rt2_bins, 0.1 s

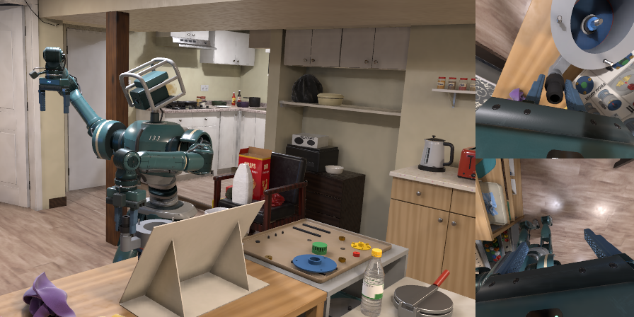R 297 -292 467, 0 0 -100, 0 -100 0, 110. L 609 285 172, 0 0 -100, -3 100 0, 39. Base. Camera 1741 1121 652, -90 -39 -18, -40 91 5

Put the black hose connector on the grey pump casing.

0 128 128 128 128 128 128 0 128 128 128 129 129 169 151 128 128 128
